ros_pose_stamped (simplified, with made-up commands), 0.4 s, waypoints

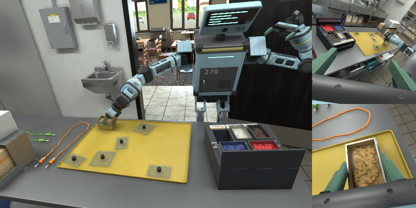R 496 -755 75, -10 -70 -71, -99 15 0, 66. L 235 286 481, 61 -73 -30, -72 -67 19, 110. Base. Camera 1447 -290 653, -89 -13 -44, -11 99 -7
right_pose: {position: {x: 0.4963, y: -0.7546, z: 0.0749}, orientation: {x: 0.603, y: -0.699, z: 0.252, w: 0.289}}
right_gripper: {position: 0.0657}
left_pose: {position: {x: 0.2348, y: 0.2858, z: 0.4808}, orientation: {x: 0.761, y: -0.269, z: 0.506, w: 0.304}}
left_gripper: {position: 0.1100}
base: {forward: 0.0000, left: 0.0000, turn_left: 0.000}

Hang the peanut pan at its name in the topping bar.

right_pose: {position: {x: 0.5051, y: -0.7291, z: 0.1110}, orientation: {x: 0.609, y: -0.694, z: 0.253, w: 0.287}}
right_gripper: {position: 0.0557}
left_pose: {position: {x: 0.2350, y: 0.2858, z: 0.4807}, orientation: {x: 0.761, y: -0.269, z: 0.506, w: 0.304}}
base: {forward: -0.0001, left: 0.0000, turn_left: 0.000}
